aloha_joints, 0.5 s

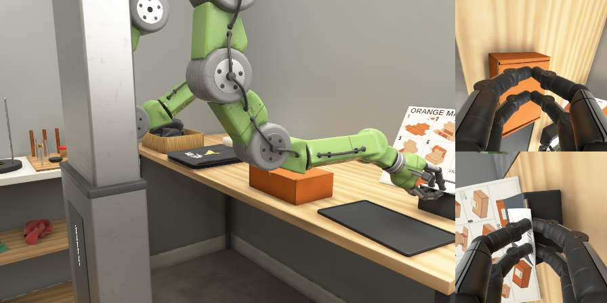R joints 8 -5 27 68 154 38 9, 673 -318 903, 82 -27 -51, -48 15 -86, 0, tips 18 -6 146, 18 5 146, -18 6 145, -18 -6 145. L joints -4 -41 47 118 30 -108 -139, 442 190 1015, 57 3 -82, 82 5 57, 0, tips 18 6 146, 18 -6 147, -18 -6 147, -18 6 147. Torso joints 787. Base. Camera -321 -813 1211, 54 82 -21, 83 -55 -1
[-0.072, -0.717, 0.821, 2.052, 0.528, -1.880, -2.434, 0.00, 0.018, 0.006, 0.146, 0.018, -0.006, 0.147, -0.018, -0.006, 0.147, -0.018, 0.006, 0.147, 0.136, -0.080, 0.470, 1.191, 2.681, 0.657, 0.165, 0.00, 0.018, -0.006, 0.146, 0.018, 0.005, 0.146, -0.018, 0.006, 0.145, -0.018, -0.006, 0.145, 0.787, 0.000, 0.000, 0.000]

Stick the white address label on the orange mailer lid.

[-0.072, -0.718, 0.821, 2.053, 0.528, -1.880, -2.434, 0.00, 0.018, 0.003, 0.145, 0.018, -0.001, 0.145, -0.018, 0.000, 0.144, -0.018, 0.000, 0.144, 0.122, -0.074, 0.550, 1.231, 2.673, 0.806, 0.086, 0.00, 0.018, 0.009, 0.138, 0.018, -0.016, 0.134, -0.018, -0.014, 0.135, -0.018, 0.014, 0.134, 0.787, 0.000, 0.000, 0.000]
